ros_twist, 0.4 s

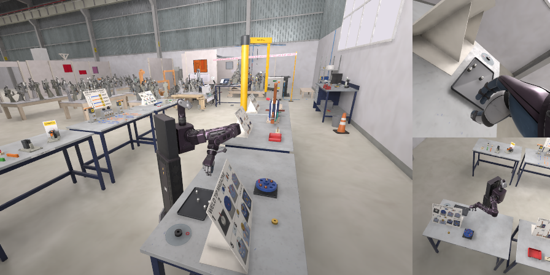R -27 -504 102, 1 0 -100, -88 -48 0, 21, tips 13 23 105, 20 56 105, 6 56 106, -8 34 55, -18 33 50. Base. Camera -630 -1393 743, 51 78 -35, 83 -56 -4

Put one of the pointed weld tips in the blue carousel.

twist: {linear: {x: -0.205, y: -0.021, z: -0.052}, angular: {x: 0.00, y: 0.00, z: -0.65}}
gripper: {position: 0.021}
thumb: {thumb_x: 0.000, thumb_y: 0.000, thumb_z: 0.000}
index: {index_x: 0.000, index_y: 0.000, index_z: 0.000}
middle: {middle_x: 0.000, middle_y: 0.000, middle_z: 0.000}
ring: {ring_x: 0.000, ring_y: 0.000, ring_z: 0.000}
little: {little_x: 0.000, little_y: 0.000, little_z: 0.000}
cmd_vel: {linear: {x: 0.000, y: 0.000}, angular: {z: 0.000}}
